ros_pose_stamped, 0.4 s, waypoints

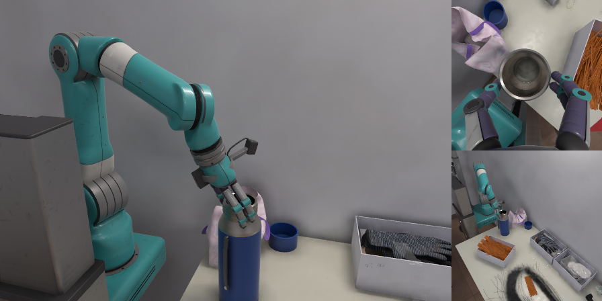R 52 -310 222, 27 -27 -93, -71 -71 0, 72, tips 0 -44 122, 10 43 123, -10 42 123. Camera -531 -458 566, 90 26 -35, 27 -96 0
pose: {position: {x: 0.0515, y: -0.3099, z: 0.2215}, orientation: {x: 0.906, y: -0.376, z: 0.177, w: 0.074}}
gripper: {position: 0.0720}
thumb: {thumb_x: 0.0000, thumb_y: -0.0439, thumb_z: 0.1224}
index: {index_x: 0.0097, index_y: 0.0428, index_z: 0.1234}
middle: {middle_x: -0.0097, middle_y: 0.0421, middle_z: 0.1235}

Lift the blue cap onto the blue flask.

pose: {position: {x: 0.0651, y: -0.3167, z: 0.2594}, orientation: {x: 0.907, y: -0.377, z: 0.175, w: 0.068}}
gripper: {position: 0.0920}
thumb: {thumb_x: 0.0000, thumb_y: -0.0539, thumb_z: 0.1224}
index: {index_x: 0.0097, index_y: 0.0528, index_z: 0.1234}
middle: {middle_x: -0.0097, middle_y: 0.0531, middle_z: 0.1235}
